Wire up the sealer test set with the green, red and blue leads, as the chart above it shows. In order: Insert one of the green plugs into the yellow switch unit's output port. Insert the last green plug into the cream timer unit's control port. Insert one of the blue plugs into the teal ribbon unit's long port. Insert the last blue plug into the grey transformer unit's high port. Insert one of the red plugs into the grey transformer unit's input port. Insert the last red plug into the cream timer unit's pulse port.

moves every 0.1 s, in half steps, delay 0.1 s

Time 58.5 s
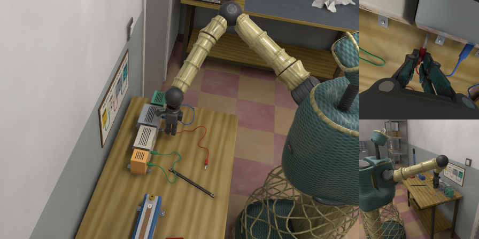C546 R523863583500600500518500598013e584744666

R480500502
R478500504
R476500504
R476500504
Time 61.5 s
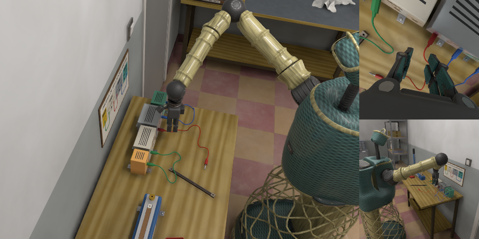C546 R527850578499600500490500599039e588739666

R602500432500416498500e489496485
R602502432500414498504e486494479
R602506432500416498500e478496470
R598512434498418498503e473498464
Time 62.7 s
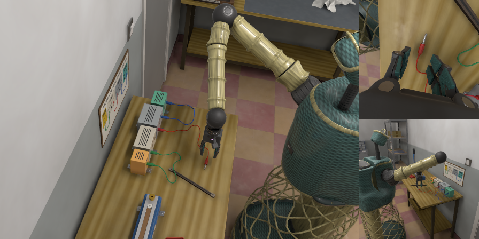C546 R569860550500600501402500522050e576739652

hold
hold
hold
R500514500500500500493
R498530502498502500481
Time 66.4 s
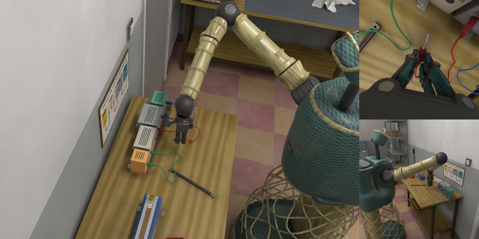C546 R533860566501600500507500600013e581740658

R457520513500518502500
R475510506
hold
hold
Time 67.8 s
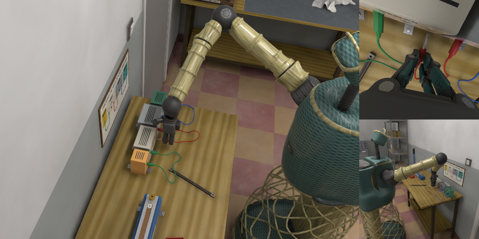C546 R521863567500600500518500598013e576743653

R478500504
R476498504
R476498502
R474498504
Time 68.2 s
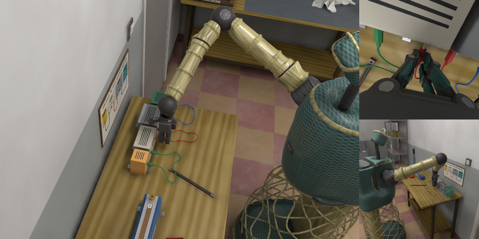C546 R516863568500600500519500598013e575743652

R474500504
R474500504
R478500502
R480500502
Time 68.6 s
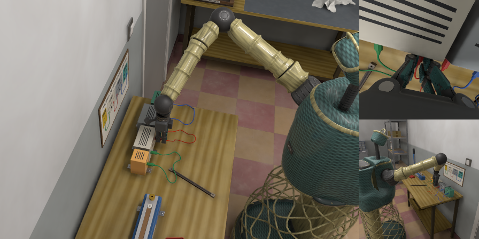C546 R512863569501600500519500598013e574744651

hold
hold
R488498501
R496498500
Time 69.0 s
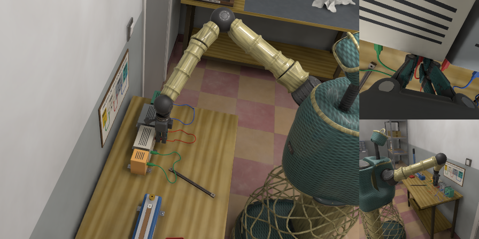C546 R512863569501600500519500598013e574744651

R500498500
R504498500
hold
R504496498502500500500
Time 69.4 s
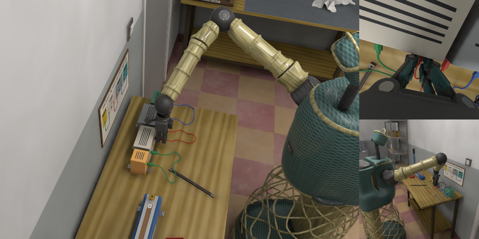C546 R512863569500600500518500598013e574743651

hold
hold
R502498498500500500519
hold
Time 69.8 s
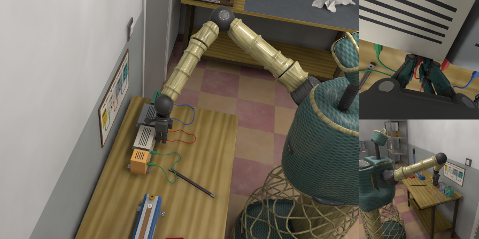C546 R512863569500600500518500598013e574743650

R502498500
R500498500
R502490500
R508476499e509492511
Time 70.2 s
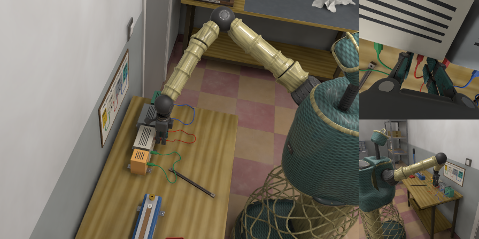C546 R512863569501600500518500598032e574743650

R514456497e517482515
R521436494500500500512e525470516
R543420489e537458519
R563410485500500500523e546452526
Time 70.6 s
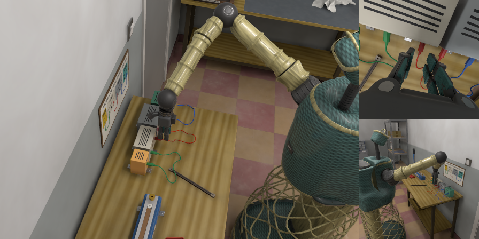C546 R516852568500600500518500598038e578739653

R575410486e548452526
R573418486500500498504e546456522
R555442488500500498500e535470515
R535464493e521482510
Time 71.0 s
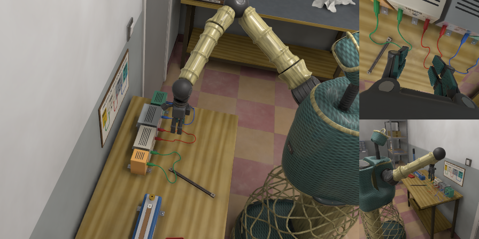C546 R531834565500600500518500598060e588729659

R516482495
hold
hold
hold
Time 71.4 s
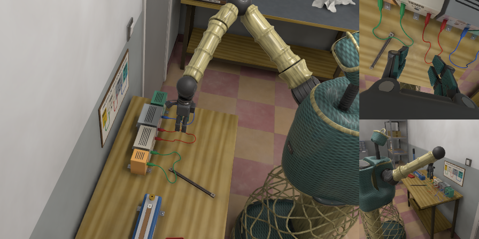C546 R535830565500600500518500598060e591726660

hold
hold
hold
hold
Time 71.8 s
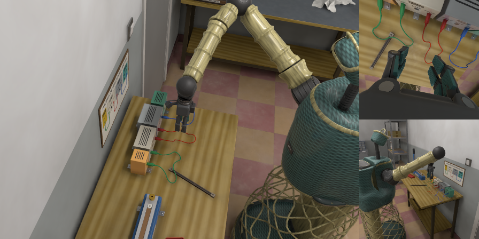C546 R535831565500600500518500598060e591726660

hold
hold
hold
hold
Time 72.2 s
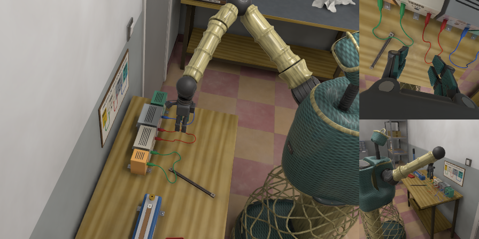C546 R535831565500600500518500598060e591726660

done
